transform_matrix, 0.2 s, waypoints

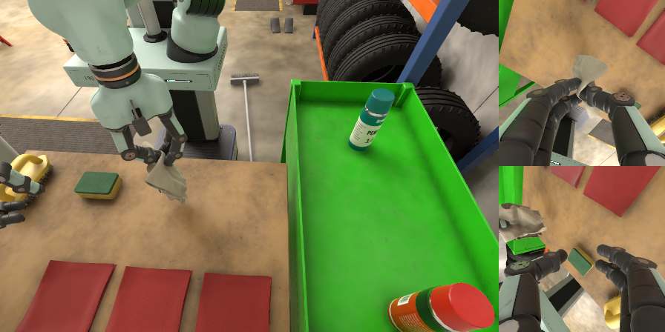R 683 -36 943, -27 50 -82, 39 -72 -57, 51, tips 0 -37 177, 15 36 178, -15 36 178. L 582 224 978, 0 0 -100, 59 -81 0, 0, tips 0 7 177, 15 -9 178, -15 -9 178. Camera 872 433 1345, -60 -6 -80, -8 100 -2
right matrix: 0.881 0.389 -0.269 0.683 0.473 -0.724 0.502 -0.036 0.000 -0.570 -0.822 0.943; gripper: 0.051; thumb: 0.000 -0.037 0.177; index: 0.015 0.036 0.178; middle: -0.015 0.036 0.178
left matrix: 0.810 0.587 -0.001 0.582 0.587 -0.810 -0.002 0.224 -0.002 0.001 -1.000 0.978; gripper: 0.000; thumb: 0.000 0.007 0.177; index: 0.015 -0.009 0.178; middle: -0.015 -0.009 0.178

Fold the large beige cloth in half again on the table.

right matrix: 0.881 0.389 -0.269 0.682 0.473 -0.724 0.502 -0.036 0.000 -0.570 -0.822 0.943; thumb: 0.000 -0.038 0.176; index: 0.015 0.035 0.178
left matrix: 0.809 0.587 -0.001 0.583 0.587 -0.809 -0.001 0.224 -0.002 0.001 -1.000 0.978; thumb: 0.000 -0.022 0.159; index: 0.015 0.013 0.167; middle: -0.015 0.013 0.167
